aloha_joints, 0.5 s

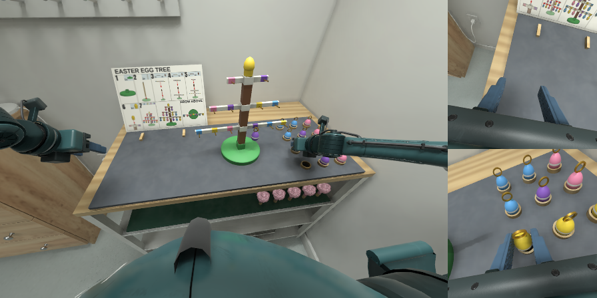R joints 94 73 -120 113 26 -46 85, 526 -387 915, 73 -14 -67, -19 -98 0, 29. L joints 72 78 -68 122 65 -71 46, 479 339 1026, 57 0 -82, -1 -100 0, 56. Torso joints 410. Base. Camera 111 -12 1341, 71 -10 -70, -14 -99 0
[1.256, 1.367, -1.180, 2.132, 1.142, -1.237, 0.796, 0.51, 1.632, 1.280, -2.088, 1.966, 0.446, -0.807, 1.488, 0.26, 0.410, 0.000, 0.000, 0.000]

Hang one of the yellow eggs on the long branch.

[1.257, 1.366, -1.179, 2.132, 1.143, -1.238, 0.795, 0.51, 1.627, 1.213, -2.049, 2.122, 0.430, -0.999, 1.576, 0.00, 0.409, 0.000, 0.000, 0.000]
